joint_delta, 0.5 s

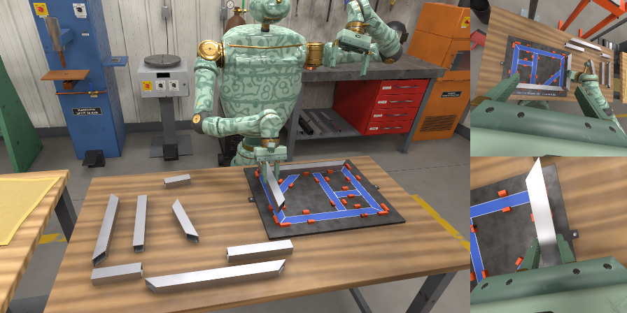R joints 50 14 -53 93 66 -117 92, 533 -73 93, 39 0 -92, -1 -100 -1, 32. L joints 105 58 -55 126 -124 119 27, 407 210 456, 51 -26 -82, -10 -97 24, 110. Torso joints 387. Base. Camera 1352 -378 739, -83 17 -54, 18 98 3

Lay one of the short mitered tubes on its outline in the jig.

R503486495486489509498468 L499501501500501499500500 B500500500
